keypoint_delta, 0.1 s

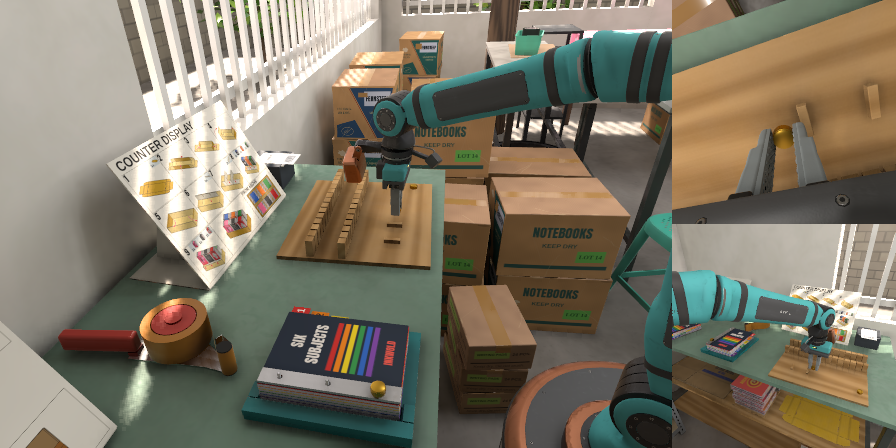R 116 500 914, 0 100 1, -27 1 -96, 19. Base. Camera 1369, -3 51 86, 100 5 0

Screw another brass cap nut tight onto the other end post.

R469494430490499494508499501 B500500500
